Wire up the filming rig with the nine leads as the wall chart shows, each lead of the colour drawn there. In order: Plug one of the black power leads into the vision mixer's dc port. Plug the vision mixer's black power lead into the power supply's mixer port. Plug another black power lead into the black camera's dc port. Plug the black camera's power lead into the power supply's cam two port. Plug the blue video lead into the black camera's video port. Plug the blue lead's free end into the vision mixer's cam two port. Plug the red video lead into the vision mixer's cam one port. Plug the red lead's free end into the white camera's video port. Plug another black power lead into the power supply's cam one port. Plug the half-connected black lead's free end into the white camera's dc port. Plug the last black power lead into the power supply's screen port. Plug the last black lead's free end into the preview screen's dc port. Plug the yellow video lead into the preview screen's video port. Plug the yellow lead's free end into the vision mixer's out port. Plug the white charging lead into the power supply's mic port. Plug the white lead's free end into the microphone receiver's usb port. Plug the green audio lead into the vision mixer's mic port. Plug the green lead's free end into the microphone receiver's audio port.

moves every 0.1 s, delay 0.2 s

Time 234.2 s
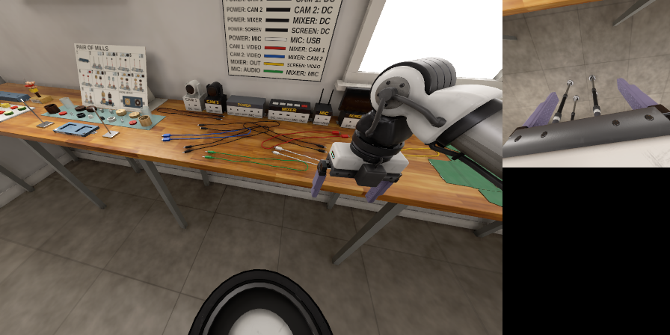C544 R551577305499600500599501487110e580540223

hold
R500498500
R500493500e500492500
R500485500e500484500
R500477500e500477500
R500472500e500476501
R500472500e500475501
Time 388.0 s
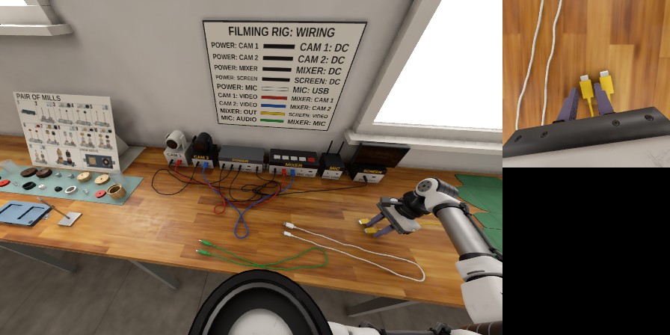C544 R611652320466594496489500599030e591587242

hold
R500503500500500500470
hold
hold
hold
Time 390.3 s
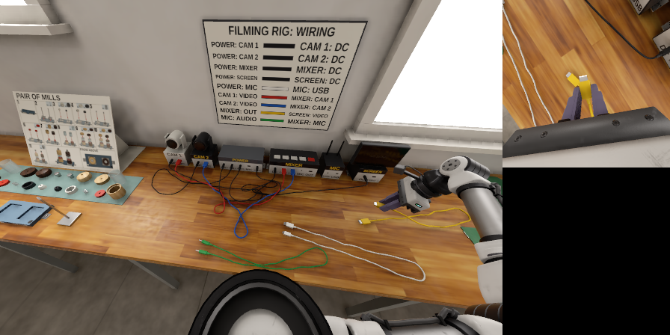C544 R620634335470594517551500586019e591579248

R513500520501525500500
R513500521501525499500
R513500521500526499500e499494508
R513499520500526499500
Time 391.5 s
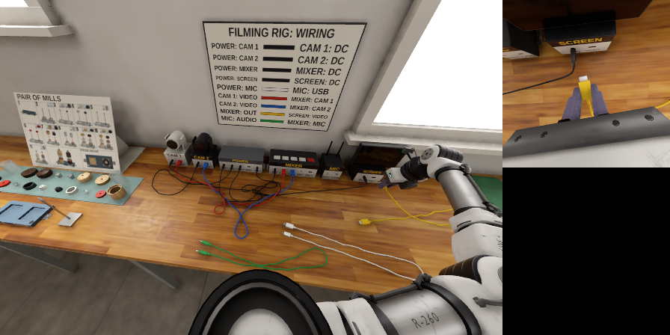C544 R636636360501594534600500498019e590577262

R502515511
hold
hold
R500500500
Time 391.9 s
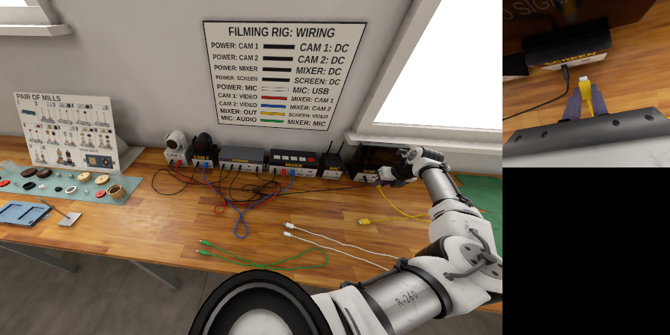C544 R638643367504594534599500488019e588581270

hold
R500501501
R504503503499501501500
R508506507
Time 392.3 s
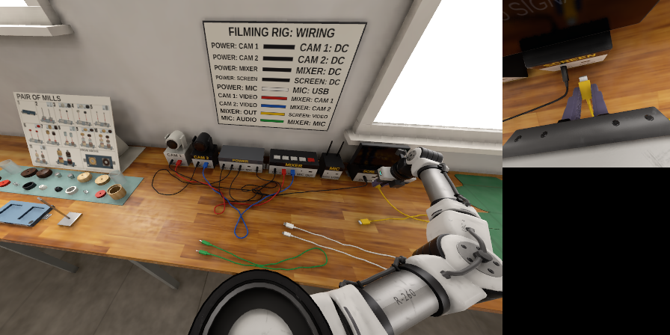C544 R638644367504594534599500488019e588581271

R508505511
R505502513500501500500
R503499512
R501499511
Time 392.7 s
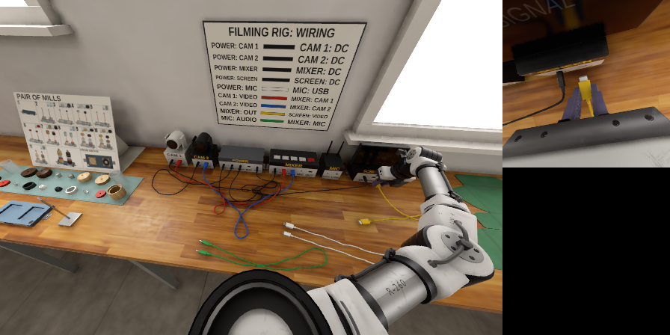C544 R640646369503594533599501487019e586582277

R501500510
R501500510
R501500511
R501500513
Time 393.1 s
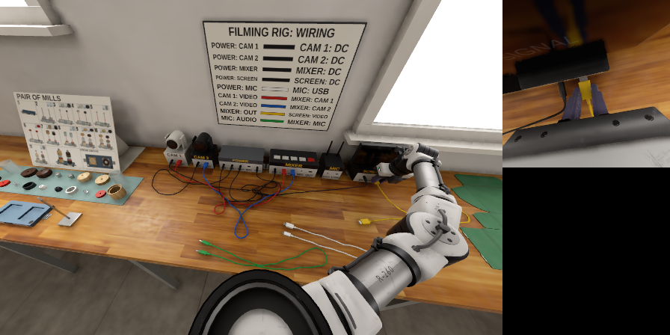C544 R641645373503594533599501486019e583582284

R501500512
hold
hold
R500500510
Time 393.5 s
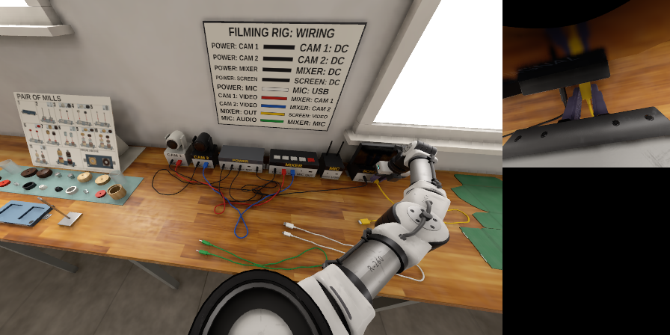C544 R641645375503595531599502486019e580583290

R500500511
hold
hold
R500501508
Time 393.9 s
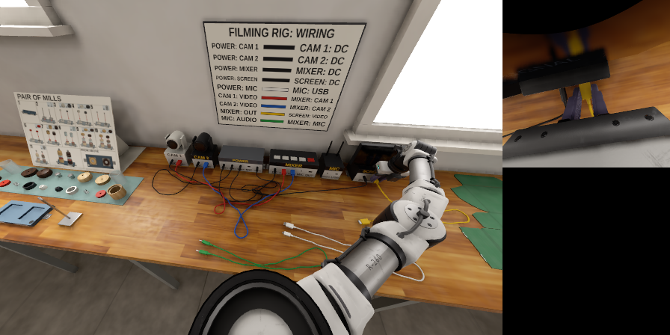C544 R641646375503595530599502486019e580583291

R500501505
R499501502
R499501499
R498501499
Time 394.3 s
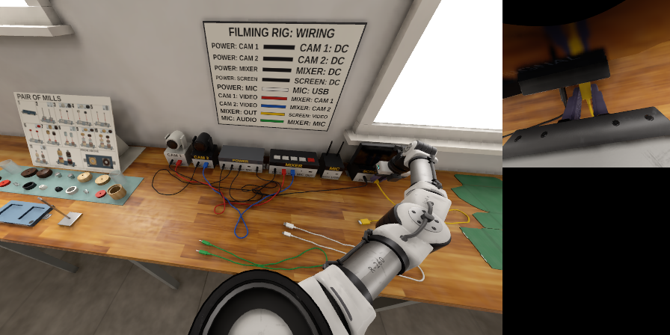C544 R641645375503595532599501486019e581583289

hold
hold
R498501499500499501510
hold
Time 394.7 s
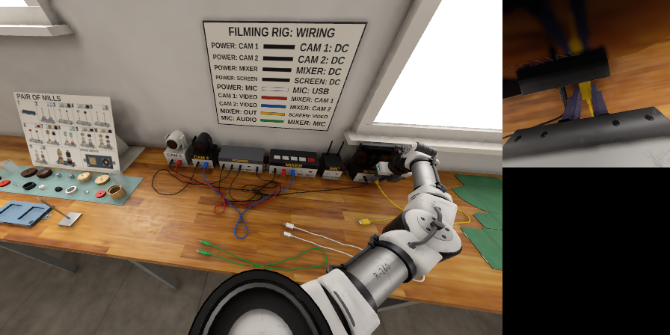C544 R641645375504594533599501486019e582583285

hold
hold
hold
R500500499
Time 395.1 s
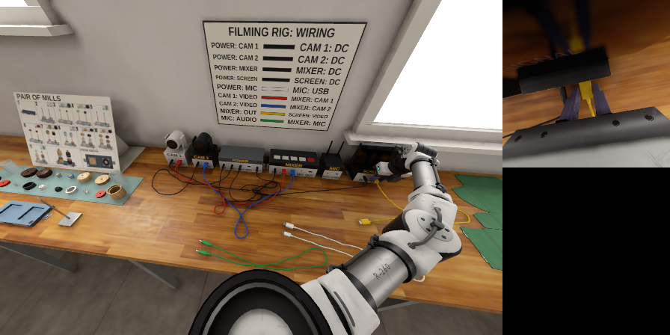C544 R641646375503594534599501487029e583583285

hold
hold
R500489496e504490494
R499478493500499499500
R497470488500494499500
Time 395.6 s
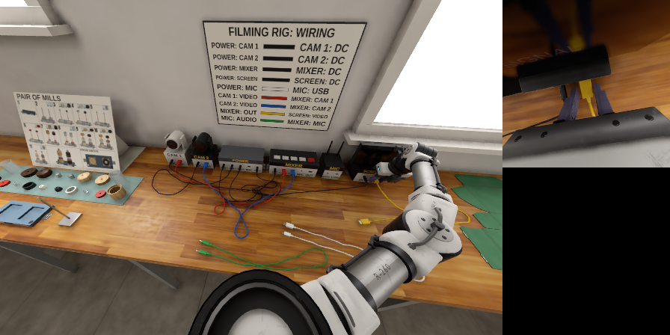C544 R641646374503594533599501487029e583583285

R492472486500487500500
R487483481499478501500
R483494476499471500500
R482500473500467500500
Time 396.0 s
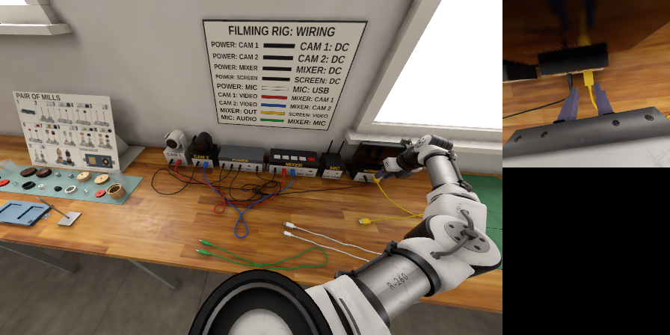C544 R639634370500594534600501498029e586576278

R482501472500465500500e506503477
R481501472500465501500e505500482
R481501472499465501500
R482501471499466501500
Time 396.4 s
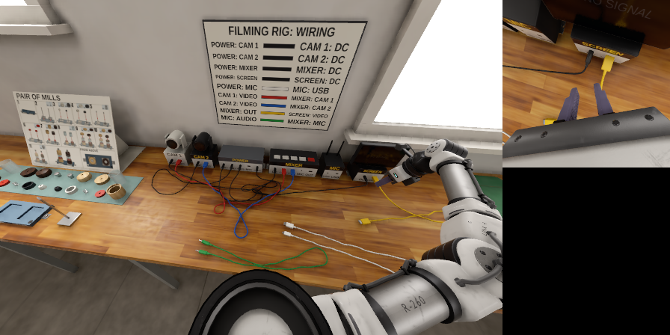C544 R632634359486594530590500543029e589578268

R483500471500466501500
R483500471500466500500
R483500471500466500500e503499488
R482501471499466501500e501498487
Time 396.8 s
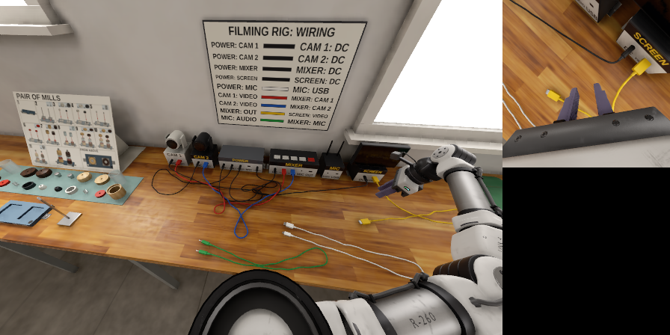C544 R624634348473594521561500579029e590579262

R484501471499466501500e501499489
R484500472500467501500e501500487
R486500473500469500500e502497488
R490506480499478500500
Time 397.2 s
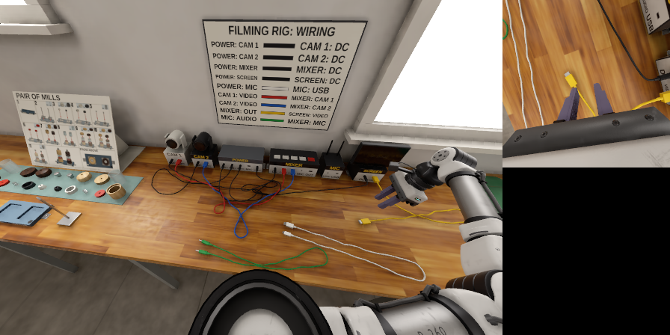C544 R617634336467594506518500598029e591579256

R494511489499487500500
R498509497500495501500
hold
R500500500500500500500
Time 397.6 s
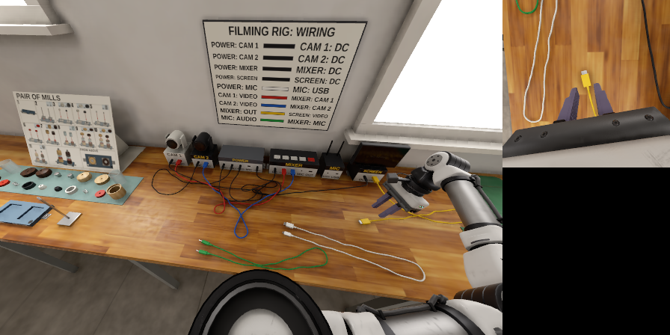C544 R614636330466594497491500600029e591579252

hold
R500500500
R499505499500500500503
R496515499
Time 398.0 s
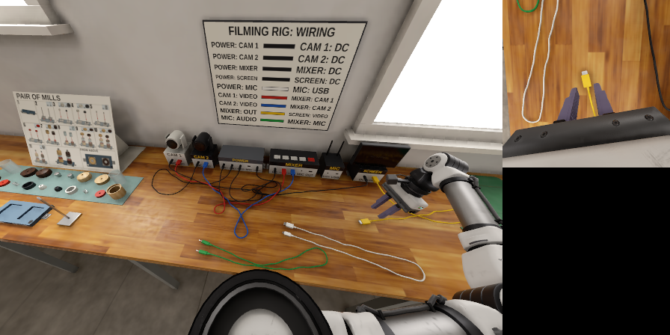C544 R614637330466594497490500600029e591580252

R493524499
R493528499
R495526498
R497522498e500508500
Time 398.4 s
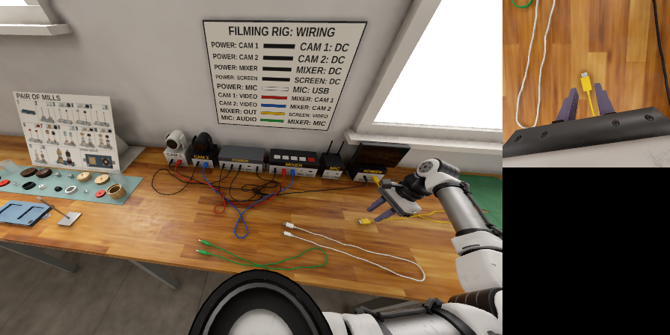C544 R612643329466594497490500599032e591583251

R498517499
R500515500
R500512500
hold
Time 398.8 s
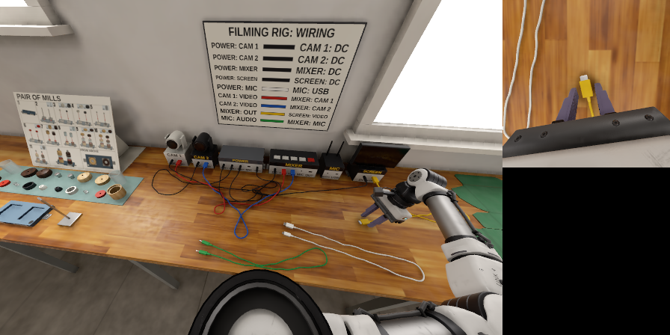C544 R610652329466594497490500600032e591587250

hold
R500503500499499500468
hold
hold
hold
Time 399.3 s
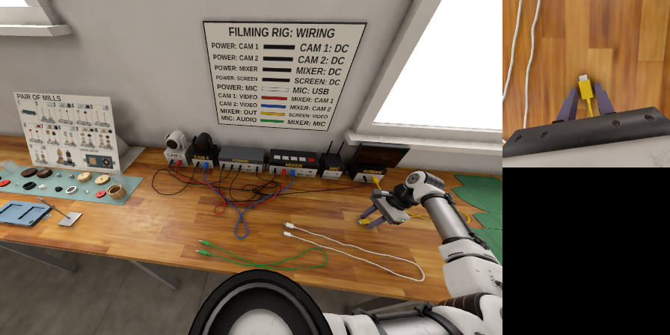C544 R611653329466594497490500599032e591589251

hold
hold
hold
hold
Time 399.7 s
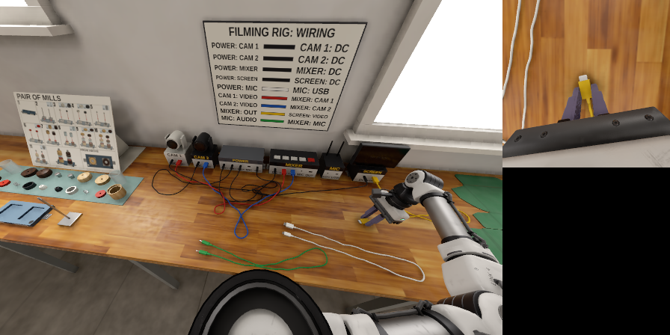C544 R611653329466594497489499599019e591588251

R500497498
R500486498
R500473500500501500500
R499465501e502481498
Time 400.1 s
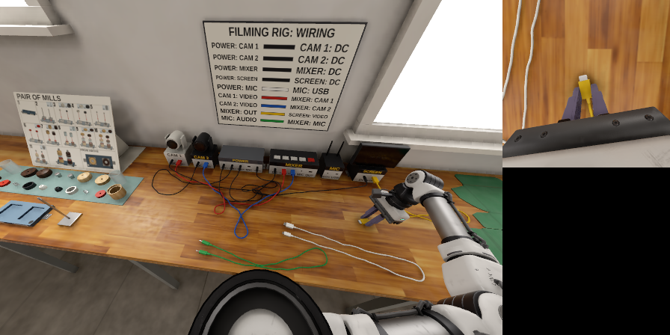C544 R611653329466594496489500599019e591588251

R494466504500506500500
R487470511500513500500
R480479517500520500500
R477488521500525500500
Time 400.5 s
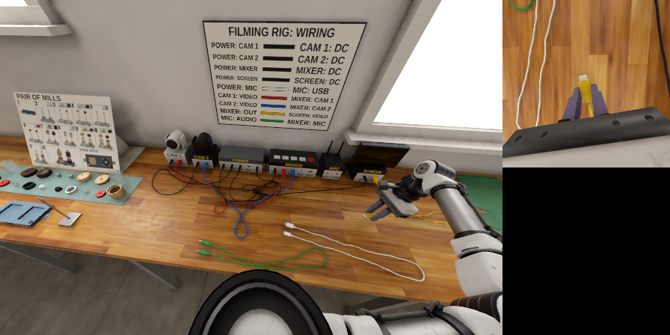C544 R610641329466594497492500600019e591582250

R476497521500527501500e500499493
R476500522501528500500
R476500521501528500500
R475500522501528500500
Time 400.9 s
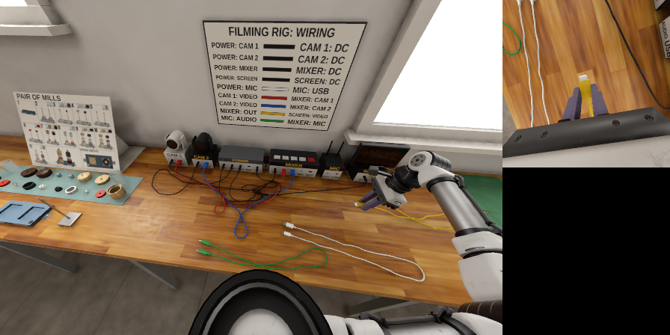C544 R601635337467594508524500597019e591581248

R476501522500527500500e500498499
R476501522500527500500e500494499
R477501521500528500500
R477501521500528500500
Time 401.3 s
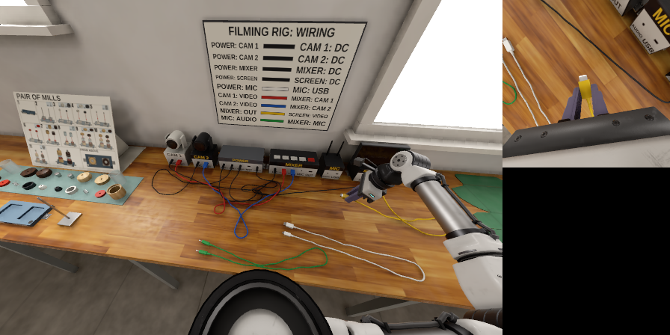C544 R592635346472594520559500581019e591581246

R477500521501528500500
R477500521501528499500
R477500520500528499500e500489513
R477500520500528500500e499486517
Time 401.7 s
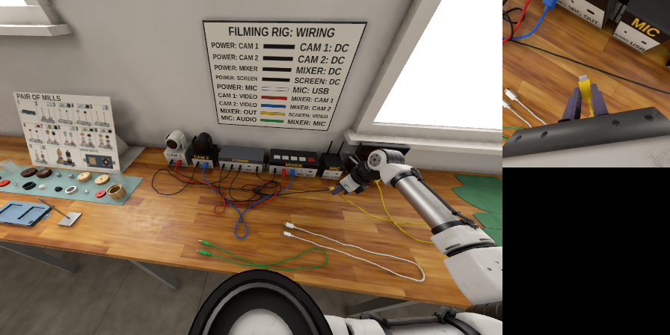C544 R583635355482594529585500553019e591579248

R477500521501528500500e498485521
R478502520501528500500
R481505522500525500500
R486515524500520500500
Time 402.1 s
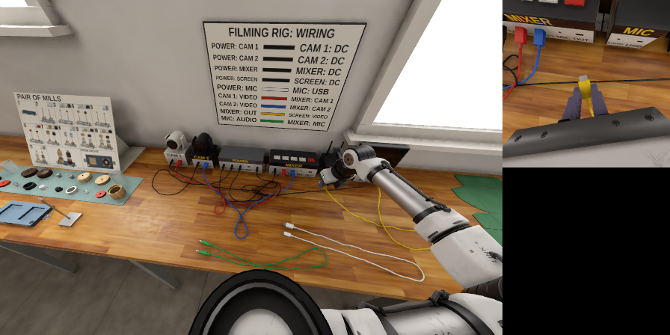C544 R573635363494594534599500517019e591574254

R492521524500513500500
R497522519501506500500
R500516512
R501508505
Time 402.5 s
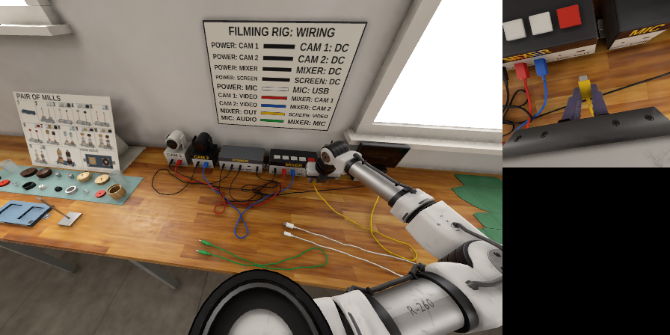C544 R567640372504594534599500489019e589574266

hold
hold
hold
hold
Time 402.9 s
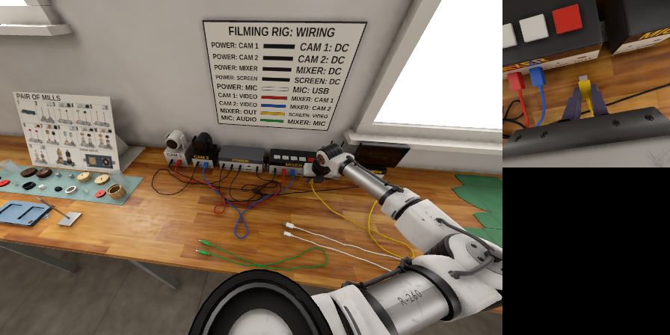C544 R567644375504594534599500488019e588577269

R503498506500501500500e498496507
R506497513499501501500
R505497515
R503499513
R501499512
R502499511
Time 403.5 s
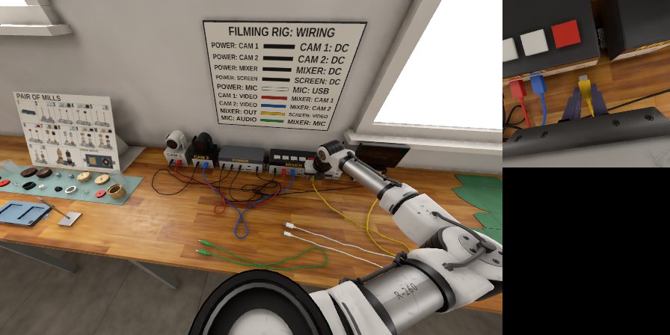C544 R569644379503594533599501487019e587576272

R501500510
R501500509
R501499510
R501499512502500500500
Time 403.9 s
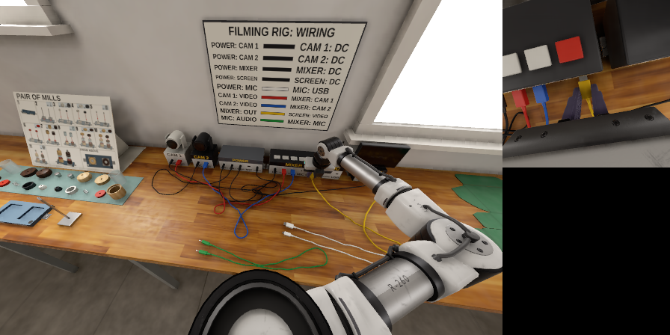C544 R569644383503594533599501487019e586577276

R501499511
R501499507
hold
hold
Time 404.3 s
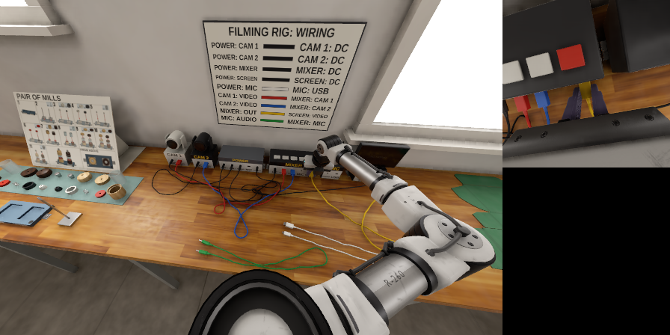C544 R570644385503595532599501487019e585578279

R500499503
R500499499e503497494
R500499498
hold
hold
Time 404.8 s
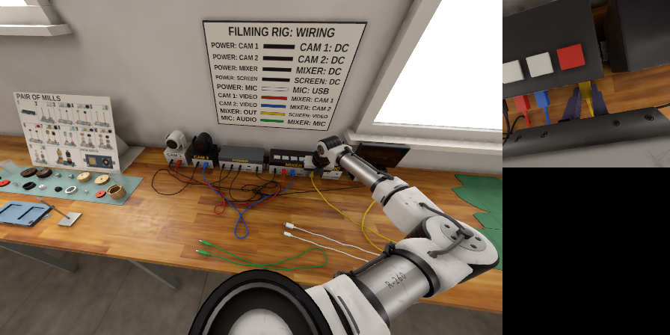C544 R570644384503594533599501487019e586578277

R499499499500500500510
hold
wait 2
R500499498
hold
